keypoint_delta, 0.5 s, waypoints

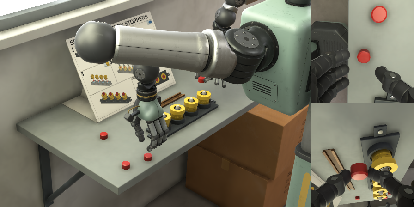R 204 850 1718, -31 86 -39, 71 -6 -70, 21, tips 0 -24 145, 23 83 143, 0 14 146, -23 80 144. L 5 872 1319, 5 100 -4, -73 6 68, 36, tips 0 28 144, 23 -26 147, 0 -26 146, -23 -26 146. Base. Camera 942, 1 49 87, 100 -3 0

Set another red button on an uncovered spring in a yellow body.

R500493439518499480499501504t500504499i500501500m500493498r500503498 L500500500497499502504499496t500500500i500500500m500500500r500500500 B500500500
